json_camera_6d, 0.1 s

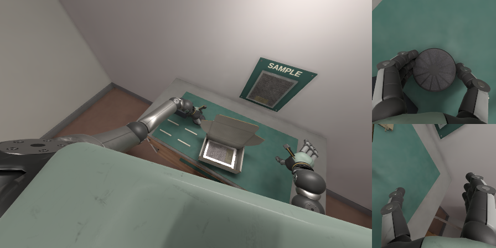R 522 139 604, 50 -22 83, 63 -56 -53, 126, tips 0 -73 145, 23 71 147, 0 71 147, -23 71 147. L 107 -45 943, 45 27 85, 23 89 -40, 85, tips 0 56 145, 23 -40 146, 0 -47 147, -23 -53 146. Base. Head 16 60. Camera 826, 0 -50 -86
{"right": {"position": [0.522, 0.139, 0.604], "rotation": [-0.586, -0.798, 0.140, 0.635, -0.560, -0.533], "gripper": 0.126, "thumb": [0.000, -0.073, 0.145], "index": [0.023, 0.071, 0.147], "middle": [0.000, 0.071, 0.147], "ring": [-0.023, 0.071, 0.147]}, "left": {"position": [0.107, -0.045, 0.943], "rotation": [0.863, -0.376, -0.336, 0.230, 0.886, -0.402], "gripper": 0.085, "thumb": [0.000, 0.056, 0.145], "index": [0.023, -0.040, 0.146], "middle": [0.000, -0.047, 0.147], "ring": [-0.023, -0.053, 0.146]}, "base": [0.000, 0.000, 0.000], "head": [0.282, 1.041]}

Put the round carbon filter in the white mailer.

{"right": {"position": [0.522, 0.139, 0.604], "rotation": [-0.586, -0.798, 0.140, 0.635, -0.560, -0.533], "gripper": 0.126, "thumb": [0.000, -0.073, 0.145], "index": [0.023, 0.071, 0.147], "middle": [0.000, 0.072, 0.147], "ring": [-0.023, 0.071, 0.148]}, "left": {"position": [0.106, -0.044, 0.944], "rotation": [0.865, -0.373, -0.335, 0.228, 0.888, -0.400], "gripper": 0.071, "thumb": [0.000, 0.053, 0.145], "index": [0.023, -0.043, 0.146], "middle": [0.000, -0.045, 0.146], "ring": [-0.023, -0.046, 0.146]}, "base": [0.000, 0.000, 0.000], "head": [0.281, 1.040]}
